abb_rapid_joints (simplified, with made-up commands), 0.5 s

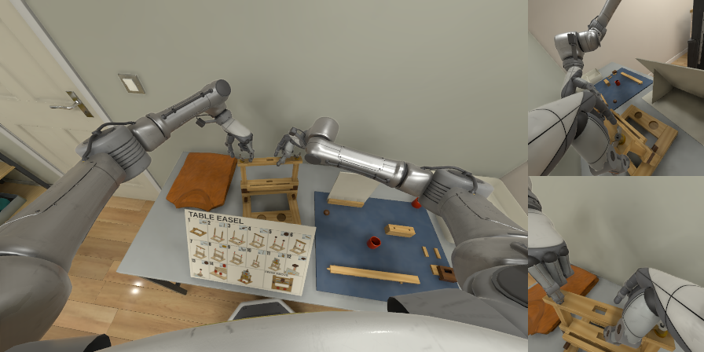R joints 42 47 -55 105 47 -52 77, 663 -120 256, -14 53 -83, 98 -1 -18, 27, tips 14 20 134, 16 81 135, 7 47 79, -11 43 71. L joints 70 22 -58 57 107 -85 -68, 668 24 273, -16 4 -99, 38 92 -2, 39, tips 12 -13 134, 16 -89 135, 6 -47 79, -11 -43 70. Torso joints 882. Base. Camera 133 -9 824, 61 -6 -79, -11 -99 0
T_ROB_R: MoveAbsJ [41.6,47.4,-54.7,105.2,47.0,-52.1,77.0], v10, fine, tool0;
T_ROB_R: g_MoveTo 27.3;
T_ROB_R: Set_thumb [13.6,20.4,134.0];
T_ROB_R: Set_index [16.5,80.6,135.2];
T_ROB_R: Set_middle [7.1,47.3,79.2];
T_ROB_R: Set_ring [-10.8,43.4,70.6];
T_ROB_L: MoveAbsJ [69.5,22.5,-57.5,56.9,107.1,-84.6,-68.1], v10, fine, tool0;
T_ROB_L: g_MoveTo 38.7;
T_ROB_L: Set_thumb [12.5,-13.1,133.8];
T_ROB_L: Set_index [16.4,-89.2,135.2];
T_ROB_L: Set_middle [6.5,-46.9,79.2];
T_ROB_L: Set_ring [-10.6,-43.3,70.5];
Set_torso [882.4];
Set_base [0.0,0.0,0.0];

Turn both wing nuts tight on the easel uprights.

T_ROB_R: MoveAbsJ [44.8,49.8,-55.4,105.8,52.5,-50.9,69.3], v50, fine, tool0;
T_ROB_R: g_MoveTo 15.3;
T_ROB_R: Set_thumb [15.7,30.0,134.0];
T_ROB_R: Set_index [16.5,71.3,135.2];
T_ROB_R: Set_middle [7.1,47.3,80.2];
T_ROB_R: Set_ring [-10.7,43.4,70.7];
T_ROB_L: MoveAbsJ [71.3,25.9,-60.9,64.9,104.8,-79.7,-54.3], v80, fine, tool0;
T_ROB_L: g_MoveTo 40.3;
T_ROB_L: Set_thumb [12.1,-11.9,133.8];
T_ROB_L: Set_index [16.4,-90.1,135.2];
T_ROB_L: Set_middle [7.0,-47.3,79.8];
T_ROB_L: Set_ring [-10.6,-43.0,70.6];
Set_base [0.1,0.0,0.0];
